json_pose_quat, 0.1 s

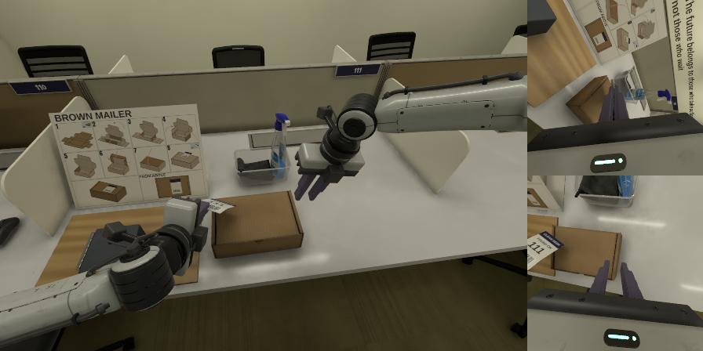R 530 -167 910, 20 18 -96, 1 -98 -19, 27. L 509 86 925, 83 -15 -54, 49 -26 83, 0. Base. Camera 151 -10 1366, 71 -9 -70, -13 -99 0
{"right": {"position": [0.530, -0.167, 0.910], "rotation": [0.093, -0.991, 0.005, -0.101], "gripper": 0.027}, "left": {"position": [0.509, 0.086, 0.925], "rotation": [0.342, 0.718, 0.503, 0.340], "gripper": 0.000}, "base": [0.000, 0.000, 0.000]}

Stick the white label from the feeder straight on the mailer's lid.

{"right": {"position": [0.565, -0.151, 0.899], "rotation": [0.131, -0.989, 0.004, -0.076]}, "left": {"position": [0.511, 0.033, 0.918], "rotation": [0.316, 0.660, 0.567, 0.378]}}
